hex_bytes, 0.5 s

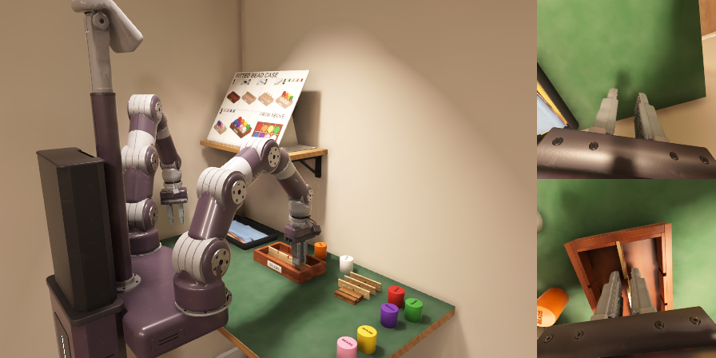R 98 569 1194, 0 100 -1, -77 0 -64, 16. L -348 511 1410, 4 100 0, -99 4 -16, 27. Base. Camera 613, 0 24 97, 100 0 0

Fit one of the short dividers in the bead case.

8187FF6D1800800800D38800800800800800800B5C800800800
